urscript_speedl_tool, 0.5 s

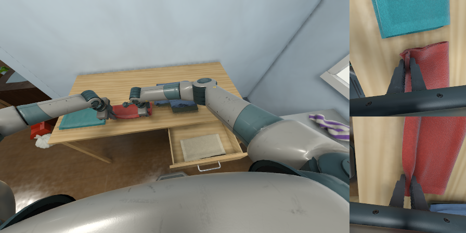R -200 703 469, -2 98 21, -12 -21 97, 12. L -428 702 444, -2 98 21, -12 -21 97, 12. Base. Head -9 57. Camera 1525, 0 84 54, 100 0 0

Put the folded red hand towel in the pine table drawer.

speedl(in_tool([0.001, 0.039, -0.103, 0.06, 0.00, 0.00]), a=5) # right
rq_move(242) # right
speedl(in_tool([0.001, 0.034, -0.106, 0.05, 0.00, 0.00]), a=5) # left
rq_move(242) # left
set_base([0.000, 0.000, 0.000])
set_head([0.00, 0.00])
